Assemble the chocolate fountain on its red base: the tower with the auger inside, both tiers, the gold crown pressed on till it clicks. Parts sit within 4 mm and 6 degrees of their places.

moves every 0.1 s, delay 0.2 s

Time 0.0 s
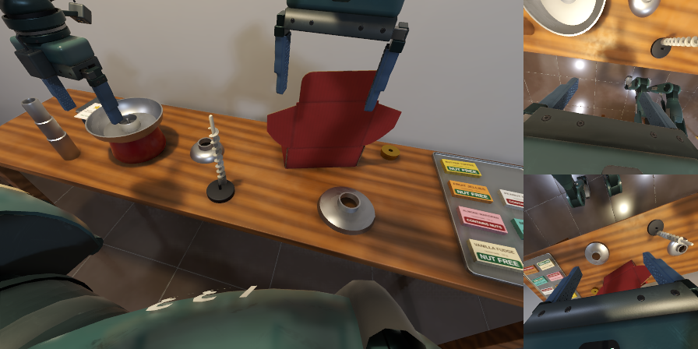C547 R523541320500600499408500538110e579498272 L422562343500600500592500462110e381539288 E522547

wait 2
B500503501
B501506502
B501508503
B501511504
B501514505
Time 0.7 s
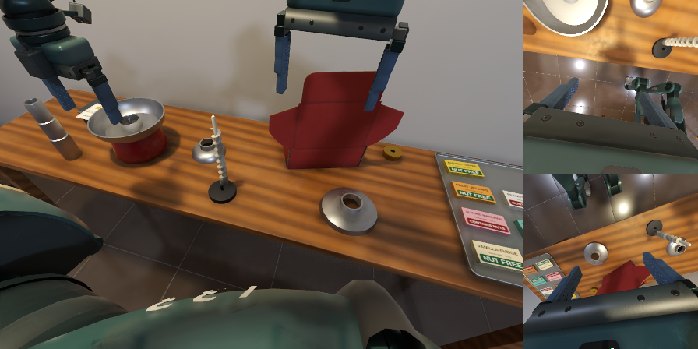C547 R523541320500600499408500538110e579498272 L422562343501600500592500462110e381539288 E522547

B501516505
B502518506
B502521507
B502523509
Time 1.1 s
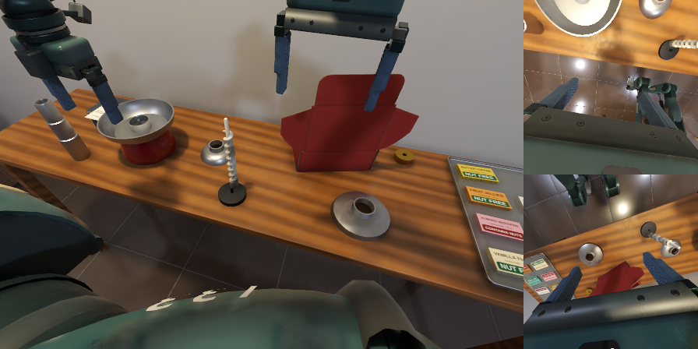C547 R523541320500600499408500538110e579498272 L422562343501600500592500462110e381539289 E522547

B502525509
B503527510
B503530510
B503531511
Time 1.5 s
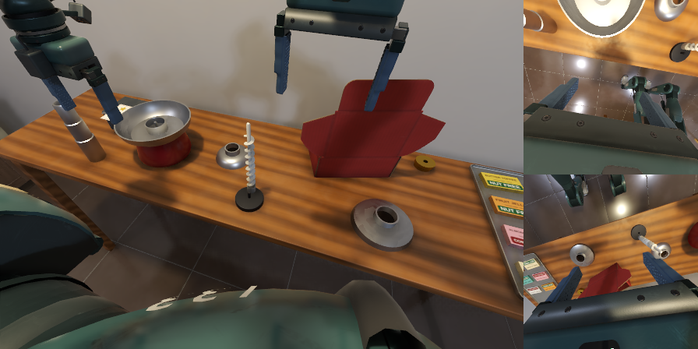C547 R523541320500600499408500538110e579498272 L422562343500600500592500462110e381539289 E522547

B503533511
B503534512
B503536513
B503537513
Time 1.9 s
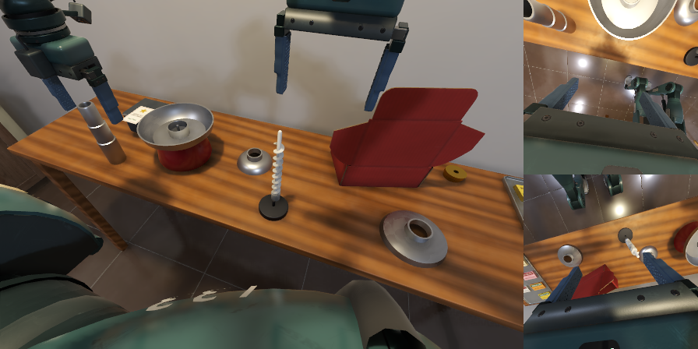C547 R523541320500600499408500538110e579498272 L422562343500600500592500462110e381539288 E522547

B503538513
B503538513
B504539514
B504540514
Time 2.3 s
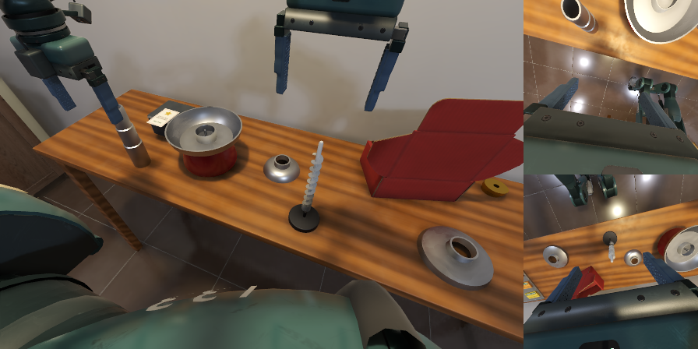C547 R523541320500600499408500538110e579498272 L422562343501600500592500462110e381538288 E522547

B504540514
B503540514
B503540514
B503540514
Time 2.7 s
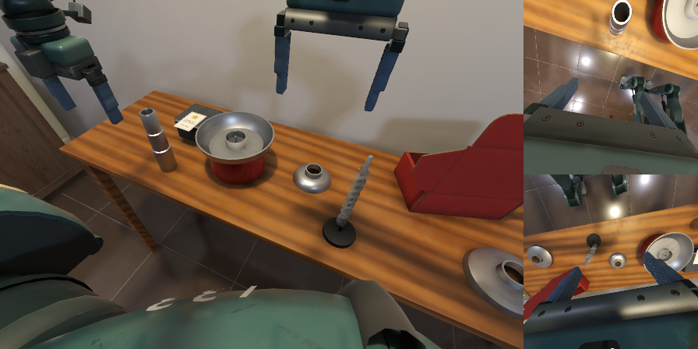C547 R523541320500600499408500538110e579498272 L422562343501600500592500462110e381538288 E522547

B504539514
B504538514
B503538513
B503537513
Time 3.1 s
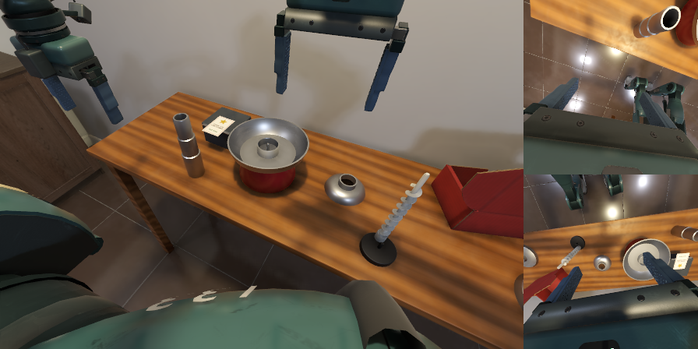C547 R523541320500600499408500538110e579498272 L422562343501600500592500462110e381538288 E522547

B503536513
B503534512
B503532511
B503531511
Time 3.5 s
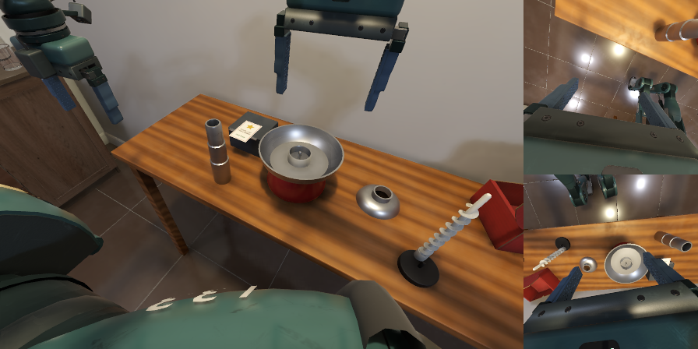C547 R523541320500600499408500538110e579498272 L422562343501600500592500462110e381538288 E522547

B503530510
B502528510
B502525509
B502523508
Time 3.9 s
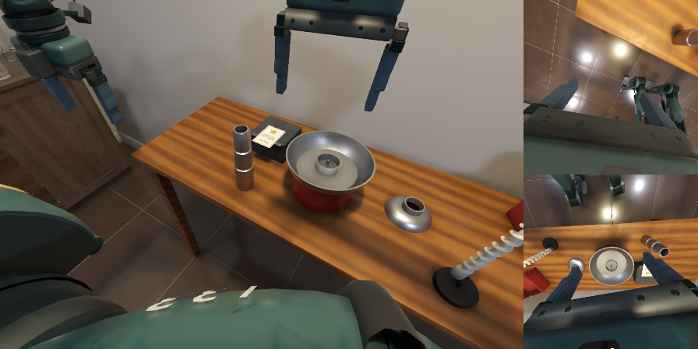C547 R523541320500600499408500538110e579498272 L422562343501600500592499462110e381538288 E522547

B502520507
B502518507
B502516506
B501514504
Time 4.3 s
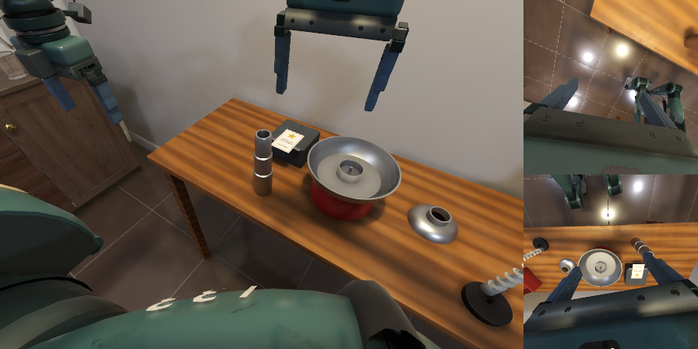C547 R523541320500600499408500538110e579498272 L422562343501600500592500462110e381538288 E522547

B501511503
B501508503
B501505502
hold
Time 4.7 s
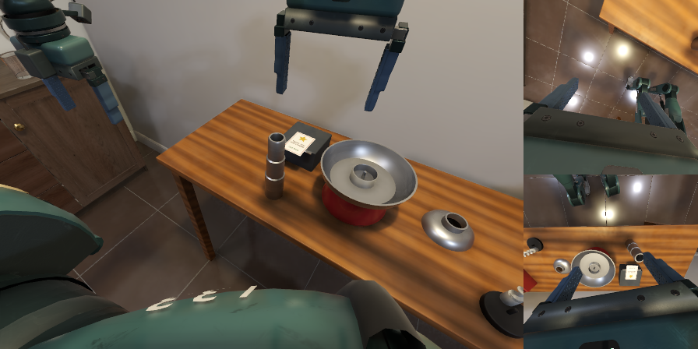C547 R523541320500600499408500538110e579498271 L422562343501600500592500462110e382538288 E522547

hold
hold
E490498
E466494
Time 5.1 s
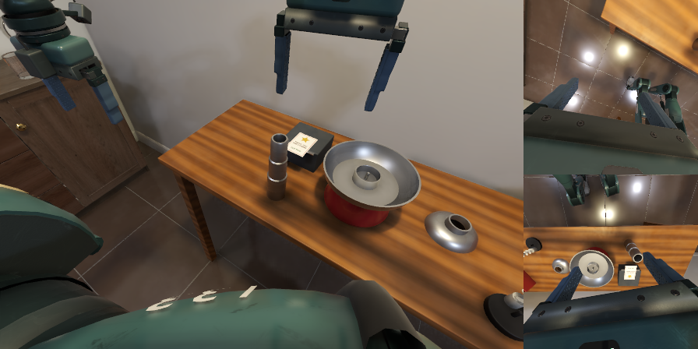C547 R523541320500600499408500538110e579498272 L422562343501600500592500462110e381539288 E522547

E433489
E401483
E380480
E374479
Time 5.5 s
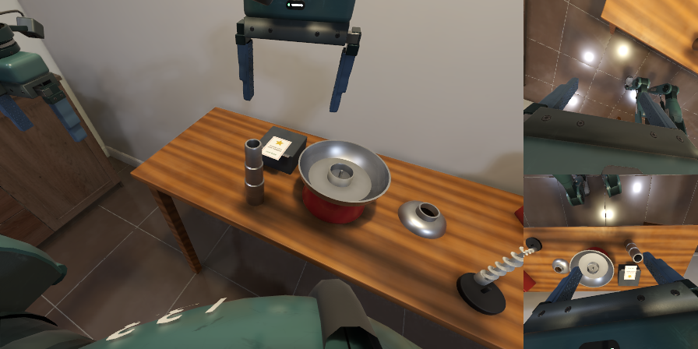C545 R501542322500600499401500516110e566499288 L398563322500600500599500484110e370539259 E509545

E386481
E414485
E450491
hold
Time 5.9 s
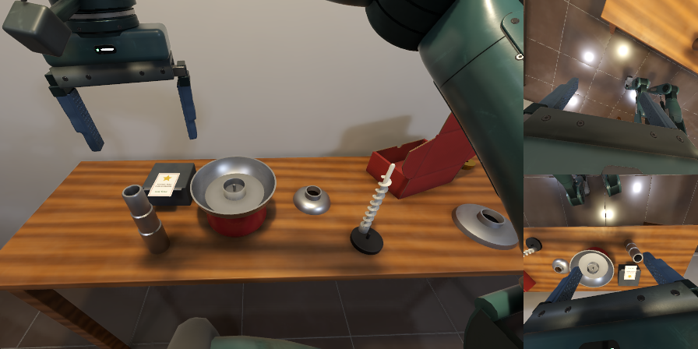C540 R455544310500600499406500467110e529501310 L364565260500600500594500533110e370542192 E480540

hold
hold
hold
hold
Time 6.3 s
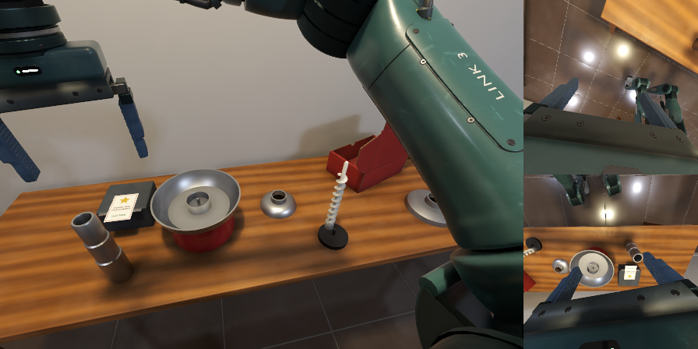C539 R448545306500600499408500460110e522502312 L362565249500600501592500540110e373542181 E476539

hold
R497502502498503499460
R494505505496506499460
R490510507494509498461
R488512509492512497500
R486513510491514497500
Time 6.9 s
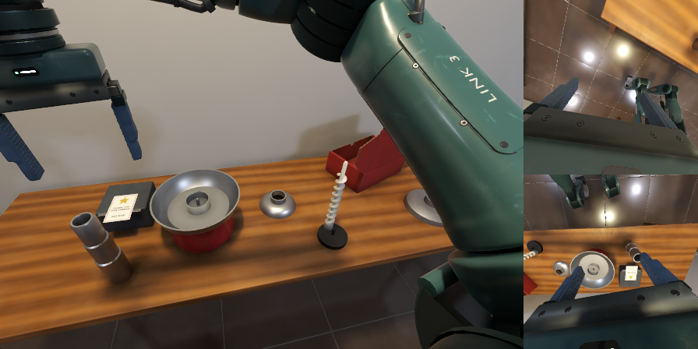C539 R447546307501600495406500465091e519504312 L362565249500600501591500540110e373542181 E476539

R485513510490515498500
R485514509490515499500
R486514508490515499500
R486514507490515499500
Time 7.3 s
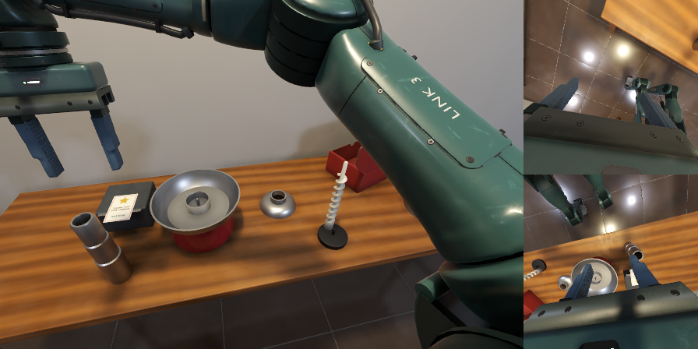C539 R440552311503598481401500486066e511511312 L362565249500600501591500540110e373542181 E476539

R486515508490515500500
R485516507489515501500
R486517507490515502500
R486518507490515502500
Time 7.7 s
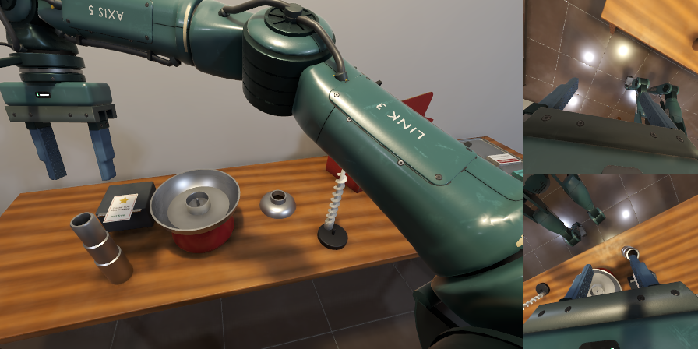C539 R434558315497594466400500508066e506519311 L362565249500600501591500540110e373542181 E476539

R486519508490515502500
R487520508490515503500
R488520507492514503500
R491516506494510503500
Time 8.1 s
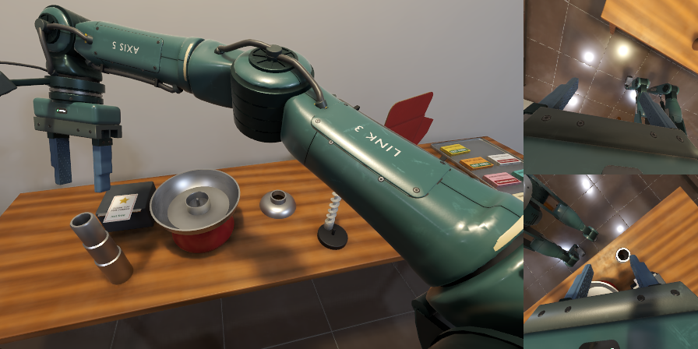C539 R427567318484586452406501533066e504528312 L362565249500600501591500540110e373542181 E476539

R493510504496506502500
R497505503498503501500
hold
R500500500
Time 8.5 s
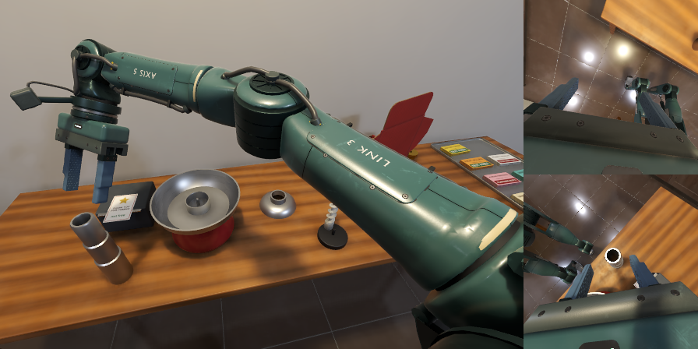C539 R425572320476583449410501543066e504532313 L362565249500600501591500540110e373542181 E476539

hold
hold
R498508497
R497517493
R495526490500501501500
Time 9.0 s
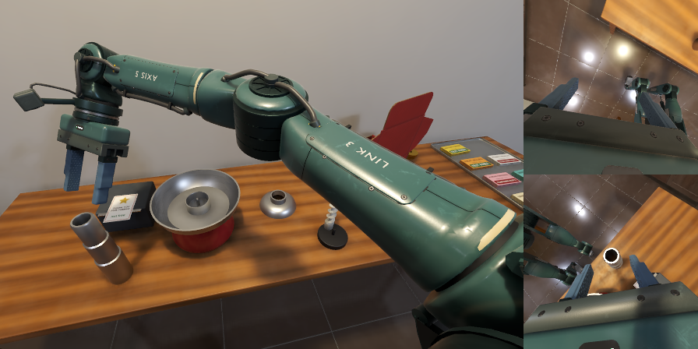C539 R424572320476582449410500543066e504533313 L362565249500600501591500540110e373542181 E476539

R494529489
R495527489
R495522490
R496516492
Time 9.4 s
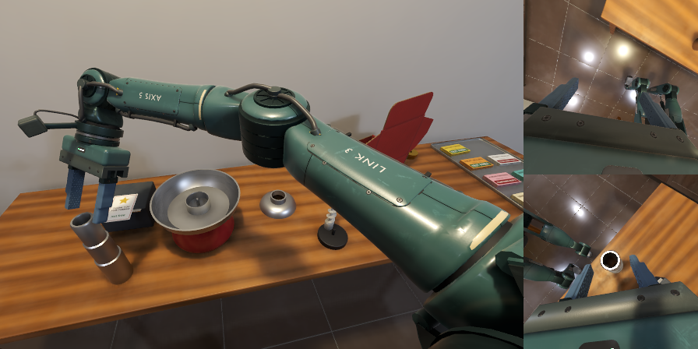C539 R422584316475582449410500544066e505538315 L362565249500600500591500540110e373542181 E476539

R497512494
R498506497
hold
hold
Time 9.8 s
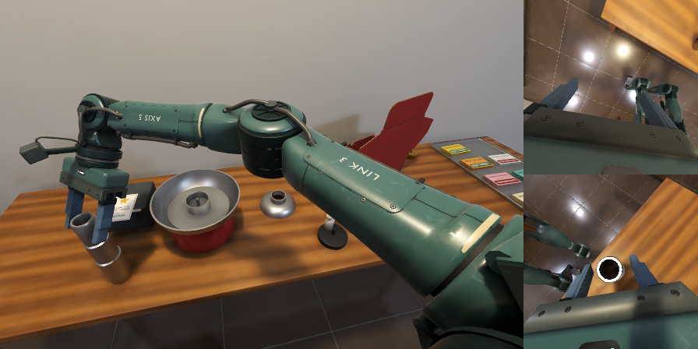C539 R421590312475582449410500544066e505541314 L362565249500600501591500540110e373542181 E476539

R500500500500500500460
R500500500500500500460
R500500500500500500460
R500500500500500500460
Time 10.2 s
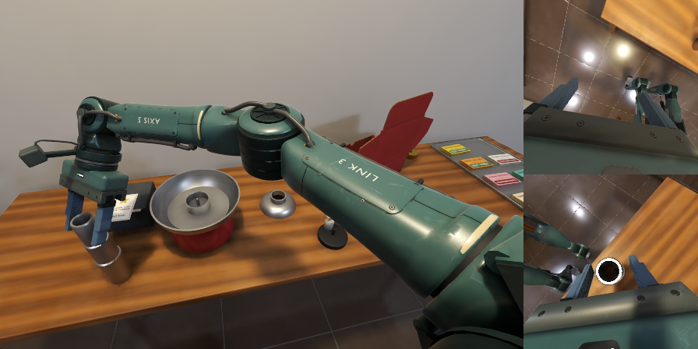C539 R421590312475582449410500544055e505541314 L362565249500600501591500540110e373542181 E476539

R500500500500500500460
R500500500500500500462
R500499500
R500494500
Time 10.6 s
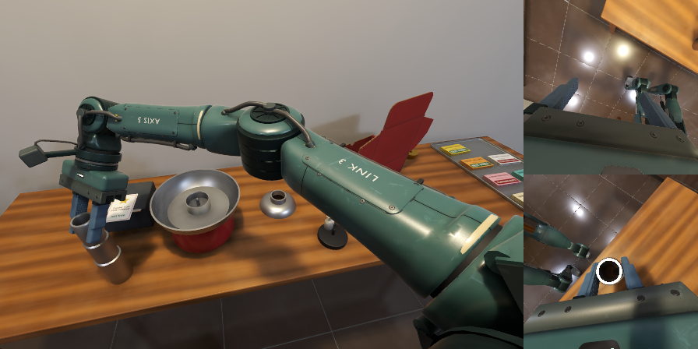C539 R421590312475582449410500544037e505541314 L362565249500600501591500540110e373542181 E476539

R500487500
R500480500
R501477500
R501480500
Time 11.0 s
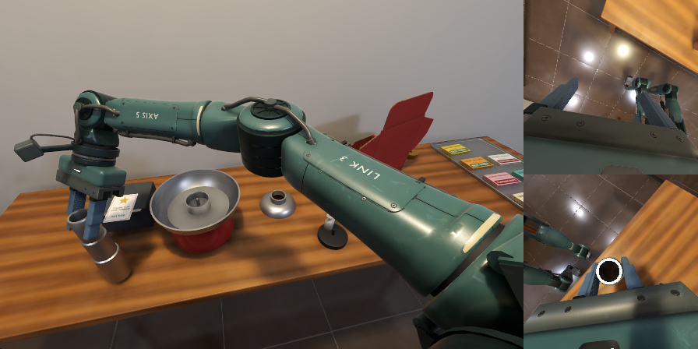C539 R420585312475582449410500544037e505539314 L362565249500600500591500540110e373542181 E476539

R500485500
R500492500
hold
hold
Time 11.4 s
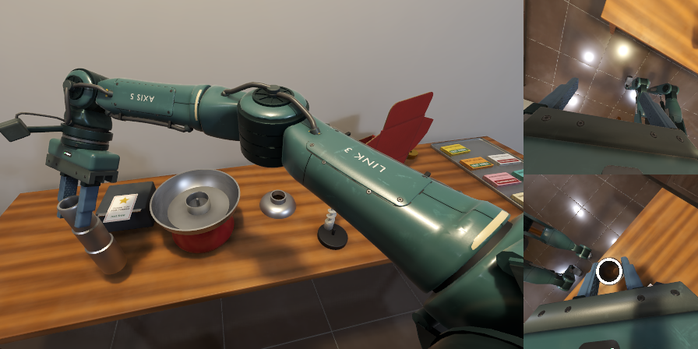C539 R421579312475582449410500544037e505535314 L362565249500600501591500540110e373542181 E476539

R501492501500502500500e503493502
R503483503500504500500e508486504
R507472506500507500500
R512465509500509500500
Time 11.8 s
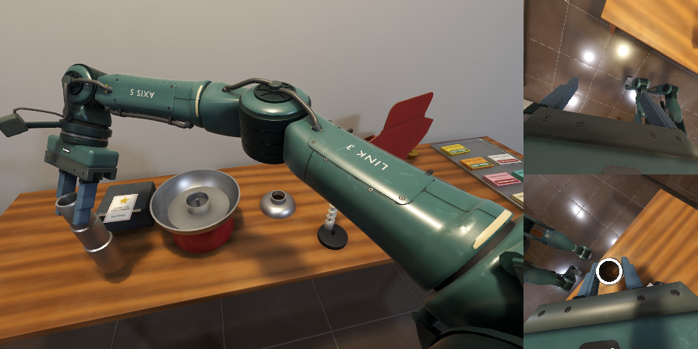C539 R421576313473582450412500547037e506533315 L362565249500600501591500540110e373542181 E476539

R517460513500511500500
R522461518500512500500
R526466523500513500500
R529473526500513500500
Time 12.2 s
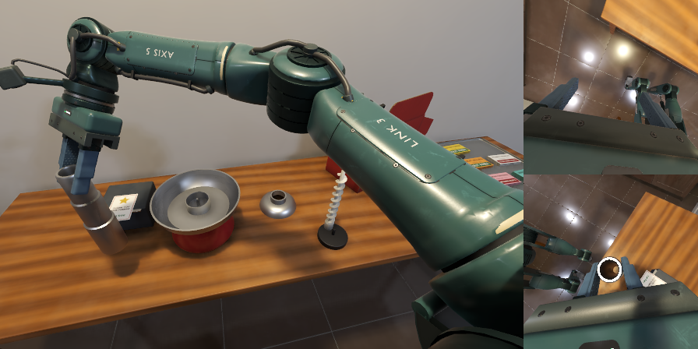C539 R428560318466583455420500560037e518523320 L362565249500600501591500540110e373542181 E476539

R533480529500513500500
R535487531500513500500
R536496532500514500500e541495508
R536503531500513500500e540498506
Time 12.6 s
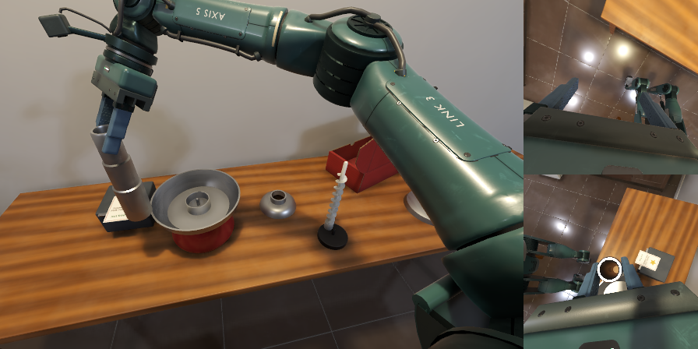C539 R442550331457582463434500575037e534519325 L362565249500600501592499540110e373542181 E476539

R533510528500512500500e537503505
R529515524500511500500e532507504
R521514517500508500500e524506502
R513510510500505500500
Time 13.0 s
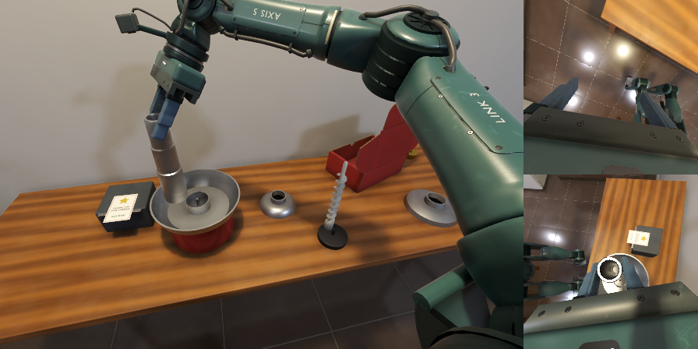C539 R456554343451582471449499586037e551519327 L362565249500600501592500540110e373542181 E476539

R506505505
R503502503500501500500
hold
R500500500
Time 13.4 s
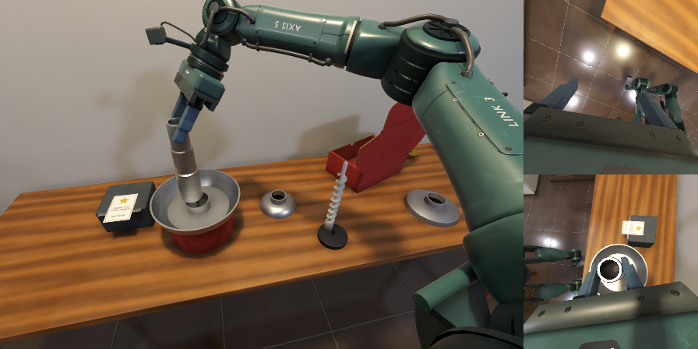C539 R460557346450582474453499588037e555521327 L362565249500600501591500540110e373542181 E476539

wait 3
R501503501500500498500
R503508503500500497500
R502511502
R501512501
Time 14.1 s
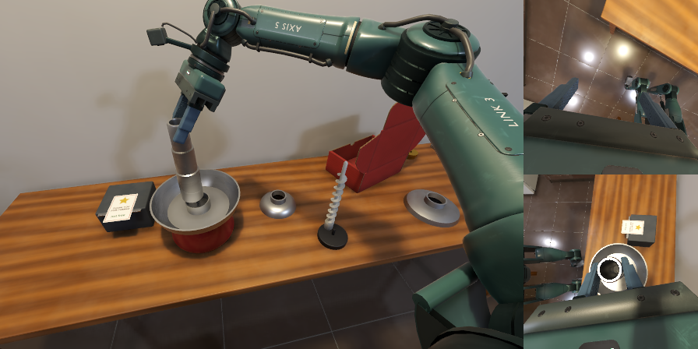C539 R461558346451583474453500588037e554521327 L362565249500600501591500540110e373542181 E476539

R500511500
R500511500
R500510500
R500509500
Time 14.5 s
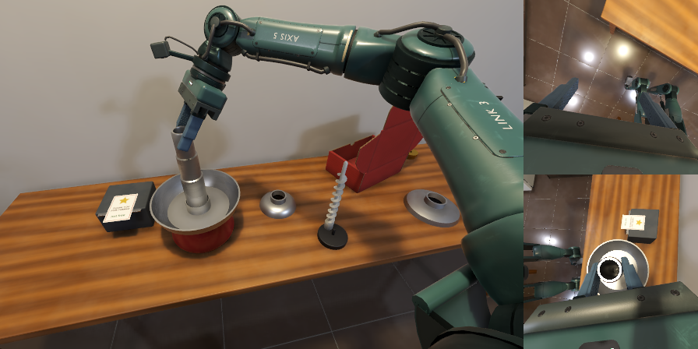C539 R461563346452584474453501588037e554523328 L362565249500600501591500540110e373542181 E476539

hold
hold
R500502500500500500529
hold
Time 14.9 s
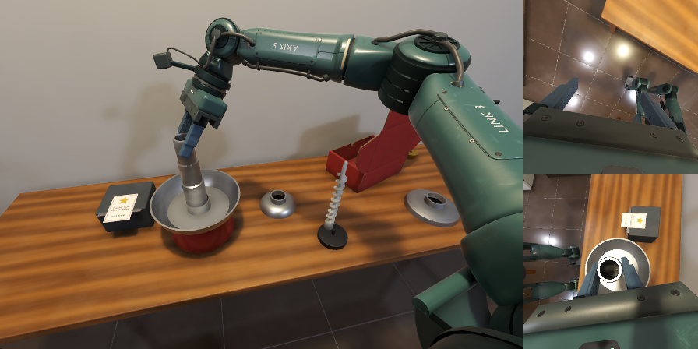C539 R461566346452584474453501588037e555524328 L362565249500600501591500540110e373542181 E476539

hold
R500499500
hold
hold
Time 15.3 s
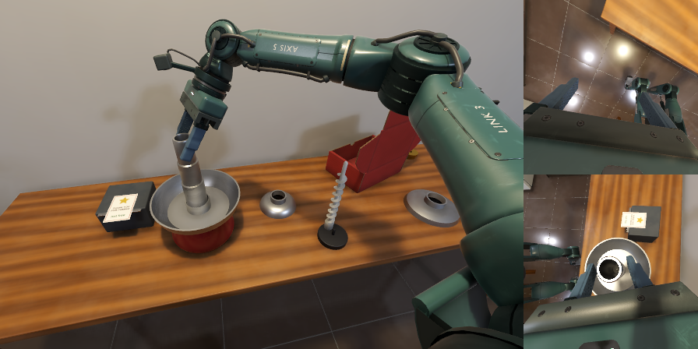C539 R461567346452584474453501588064e555524328 L362565249500600500591500540110e373542181 E476539

R501499500
R504493502
R509484505
R516473509
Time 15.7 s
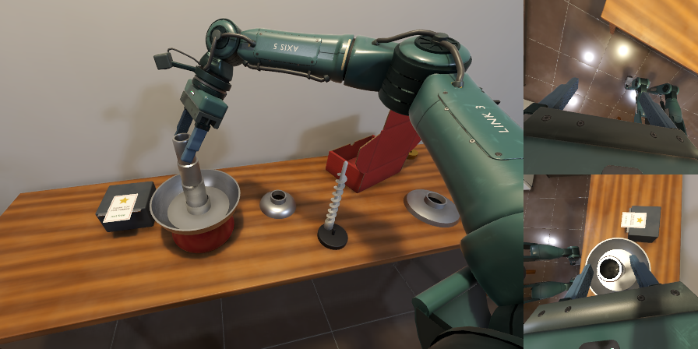C539 R462565347452584474453501588066e555524328 L362565249500600500591500540110e373542181 E476539

R523468510500502500470
R533475508499506501500
R543487504499510503500e548496490
R549497501499514504500
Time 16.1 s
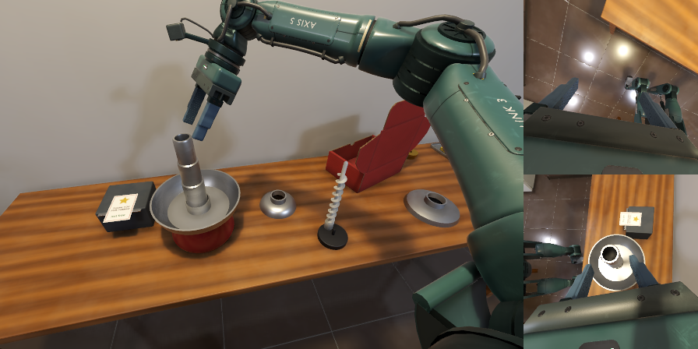C539 R472554350450583476457501590055e563520326 L362565249500600501592499540110e373542181 E476539

R550502498498516505500
R549504496498516505500
R549504495499516505500
R549503494500517505500
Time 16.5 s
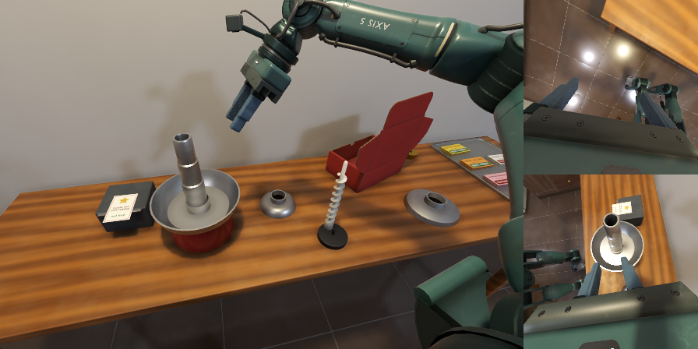C539 R493554350440579486478500598036e588523318 L362565249500600501591500540110e373542181 E476539

R550503493499517505500
R550504492499516505500
R550504492500516505500
R550504491501517505500
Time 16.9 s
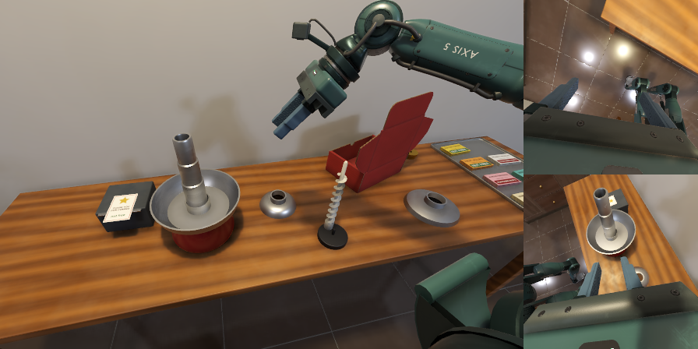C539 R514555346432574502504500600036e610532302 L362565249500600501591499540110e373542181 E476539

R550505491501517505500
R550507491501517505500
R549509492501516504500e518532448
R547509492501515504500
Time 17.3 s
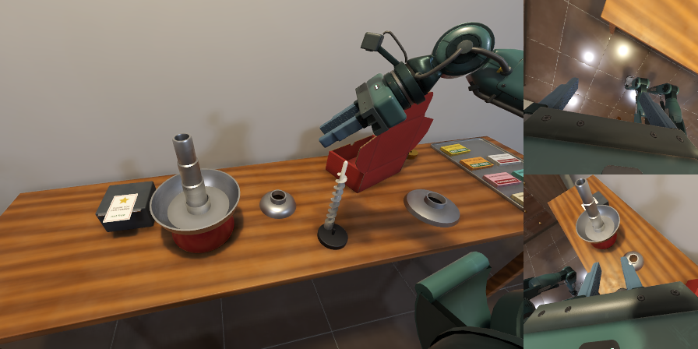C539 R538558342430567524532500595036e624544279 L362565249500600501591499540110e373542181 E476539

R543509493501514504500
R534508494501511503500
R522506496501507501500
R510503499500503500500
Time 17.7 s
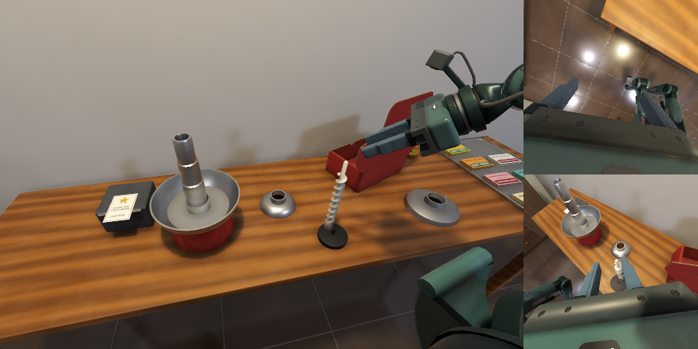C539 R554561339432563537548500588036e627555260 L362565249500600501591500540110e373542181 E476539

R503501500
hold
hold
hold
R494505503
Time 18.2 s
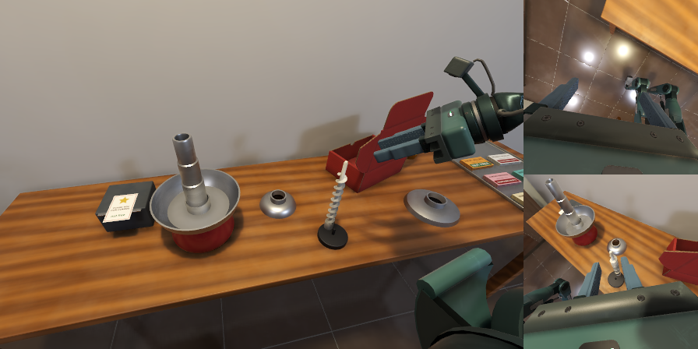C539 R556562338433563539550500586036e627556257 L362565249500600501591500540110e373542181 E476539

R488511507
R483517510501500501500
R480520511
R481519510
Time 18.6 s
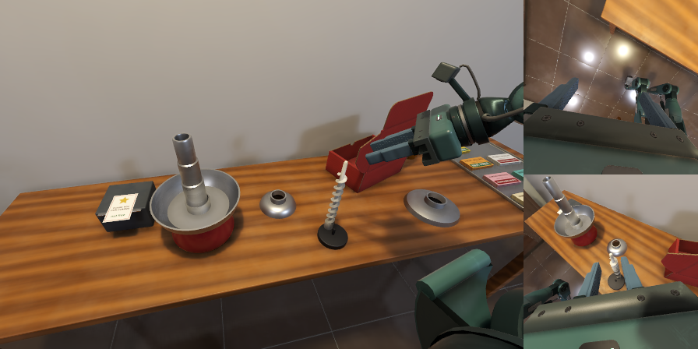C539 R552566341432562539550500586036e628555259 L362565249500600500591500540110e373542181 E476539

R485515508
R489512506e499498509
R492509504e498501508
R496505503e500500503
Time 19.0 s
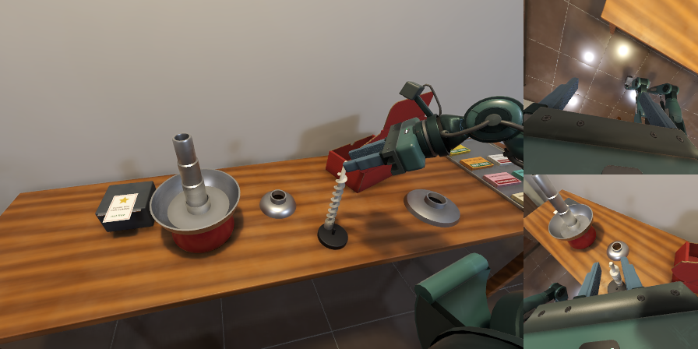C539 R545573345432562539550500586036e627552264 L362565249500600501591500540110e373542181 E476539

hold
hold
R500500500500500500464
hold
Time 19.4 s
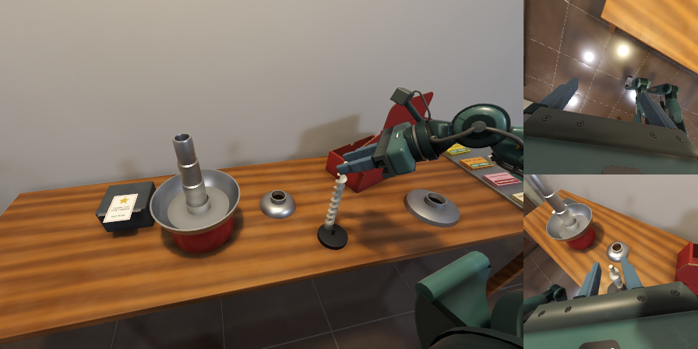C539 R544575345432562540550500586036e627552266 L362565249500600501592500540110e373542181 E476539

hold
hold
hold
hold
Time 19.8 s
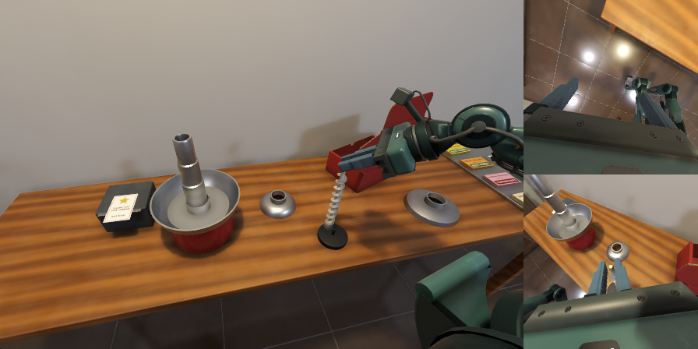C539 R544575346432562540550500586008e627552266 L362565249500600501591500540110e373542181 E476539

R500499500
R500494500
R500487500
R500481500
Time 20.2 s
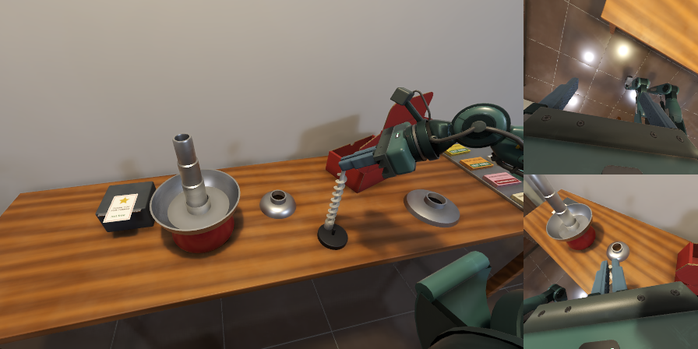C539 R544574345432562540550500586007e627552266 L362565249500600500591500540110e373542181 E476539

R500477500
R500480500
R500485500
hold
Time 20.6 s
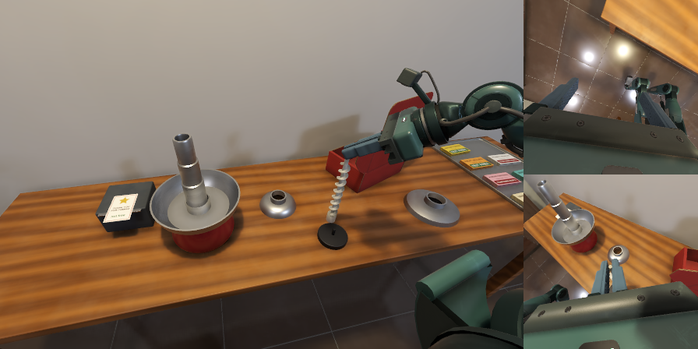C539 R544565345432562540550500586007e627551268 L362565249500600501591500540110e373542181 E476539

R500498500
hold
hold
R493493500500499500500
R486484501500498500500
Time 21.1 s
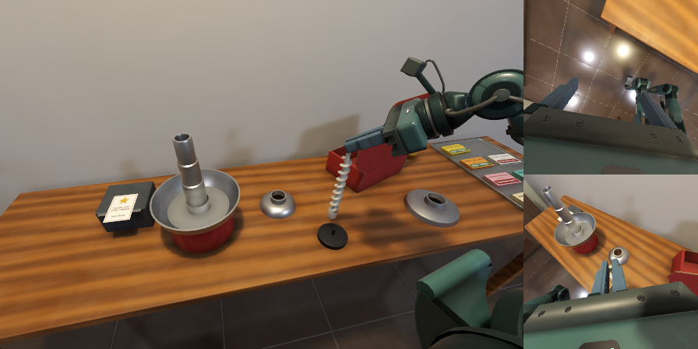C539 R544564345432562539550500586007e627551268 L362565249500600501591500540110e373542181 E476539

R476473502500496500500
R468465502500495500500
R463461502500495500500
R462460502500494500500
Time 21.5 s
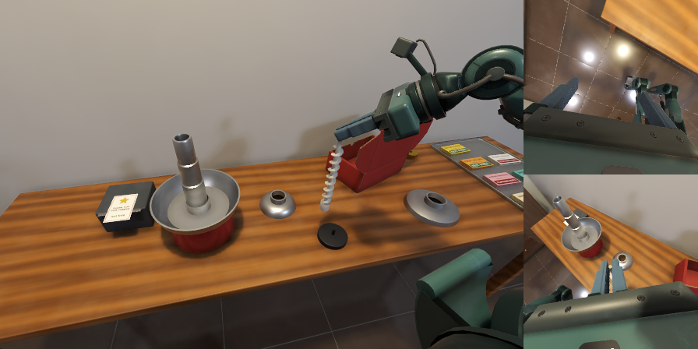C539 R533551346430563535545500589007e624545279 L362565249500600500591500540110e373542181 E476539

R461460501500494501500
R460461501501494501500
R458462501501494501500e473468532
R458463501500494500500e471467529
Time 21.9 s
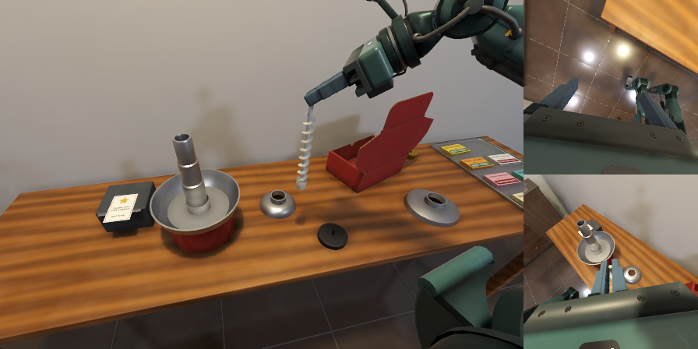C539 R518536347427562529538500593007e615533295 L362565249500600500591500540110e373542181 E476539

R458464501500494500500e468467526
R456466500500493500500
R455467500501493501500
R454469500500493501500
